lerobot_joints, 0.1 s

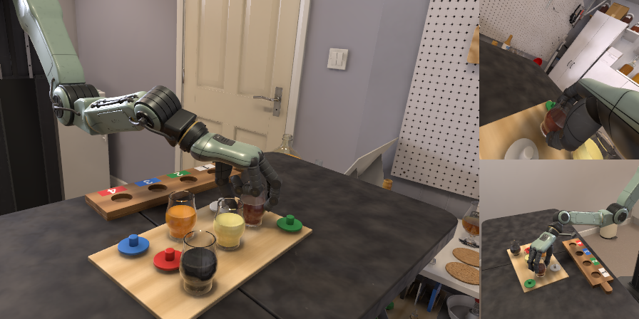R joints 5 33 72 29 -54 -34, 841 42 985, 33 13 -94, 86 37 35, 50, tips 20 19 149, 30 88 150, 8 88 150, -13 48 76. Torso joints 713. Camera 1181 -499 1293, -54 77 -32, 80 59 7
{"j1.pos": 5.1, "j2.pos": 32.6, "j3.pos": 72.3, "j4.pos": 29.2, "j5.pos": -54.4, "j6.pos": -34.2, "grip.pos": 43, "thumb_x.pos": 19.6, "thumb_y.pos": 18.8, "thumb_z.pos": 148.9, "index_x.pos": 30.5, "index_y.pos": 87.9, "index_z.pos": 149.9, "middle_x.pos": 8.2, "middle_y.pos": 87.9, "middle_z.pos": 149.8, "ring_x.pos": -13.5, "ring_y.pos": 48.2, "ring_z.pos": 76.4, "t1.pos": 712.9}

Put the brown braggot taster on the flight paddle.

{"j1.pos": 5.2, "j2.pos": 33.2, "j3.pos": 73.9, "j4.pos": 28.7, "j5.pos": -57.0, "j6.pos": -33.3, "grip.pos": 30, "thumb_x.pos": 20.6, "thumb_y.pos": 32.8, "thumb_z.pos": 146.9, "index_x.pos": 30.5, "index_y.pos": 80.9, "index_z.pos": 148.9, "middle_x.pos": 8.2, "middle_y.pos": 79.9, "middle_z.pos": 147.8, "ring_x.pos": -13.5, "ring_y.pos": 48.2, "ring_z.pos": 74.2, "t1.pos": 713.0}
